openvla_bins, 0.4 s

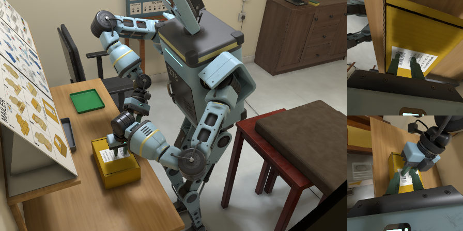R -177 56 1378, -18 95 -26, -68 -31 -66, 30. L -227 156 1384, -18 61 77, -90 21 -37, 29. Base. Camera 1883, 5 -79 -61

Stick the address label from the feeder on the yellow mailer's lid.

93 89 144 128 128 128 135 141 117 84 129 128 128 120 128 128 128
